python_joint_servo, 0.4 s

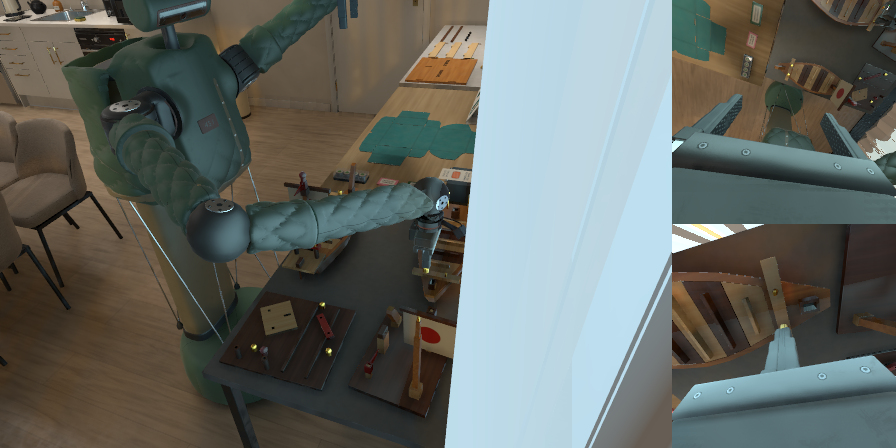R joints 88 35 -101 92 -92 78 -125, 842 -134 103, 0 0 -100, 3 -100 0, 0. L joints 130 52 -87 120 -51 106 -98, 523 198 623, 0 0 -100, 14 -99 0, 110. Torso joints 696. Camera 1043 -1044 907, -36 73 -58, 92 39 -8
right.servo_j([1.542, 0.612, -1.766, 1.597, -1.606, 1.355, -2.176])
right.gripper.move(0.000)
left.servo_j([2.262, 0.903, -1.527, 2.087, -0.898, 1.844, -1.715])
left.gripper.move(0.110)
torso.move(0.696)

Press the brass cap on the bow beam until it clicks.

right.servo_j([1.537, 0.610, -1.767, 1.594, -1.610, 1.350, -2.176])
left.servo_j([2.261, 0.903, -1.527, 2.086, -0.898, 1.844, -1.716])
